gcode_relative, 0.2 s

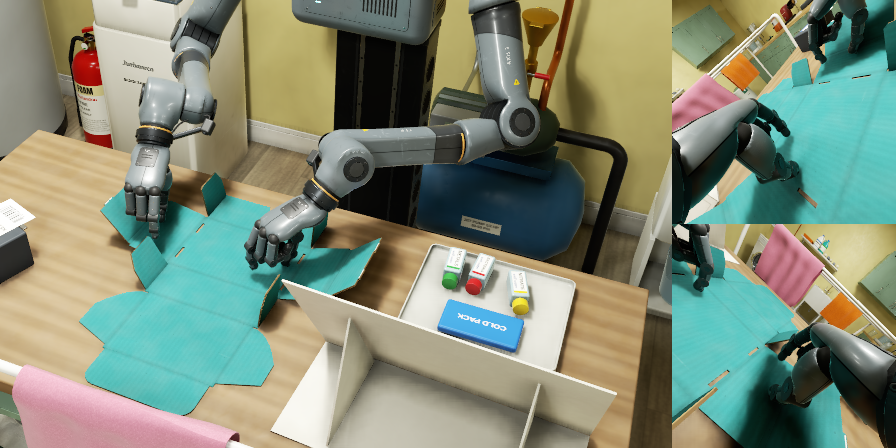R 576 -206 37, 20 4 -98, 96 21 21, 25, tips 17 18 123, 26 75 125, 6 44 75, -13 40 67. L 580 22 25, 16 -11 -98, -79 59 -20, 25, tips 16 -18 124, 26 -75 125, 6 -44 75, -13 -40 67. Base. Camera 1553 476 1001, -73 -25 -64, -35 93 3

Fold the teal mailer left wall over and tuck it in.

T1 G91 G1 X0.1 Y8.3 Z5.8 A0.0 B0.0 C0.0 S24.9
T2 G91 G1 X0.0 Y0.0 Z0.0 A0.0 B0.0 C0.0 S26.8
T2 M100 (thumb) 0.9 1.3 0.7
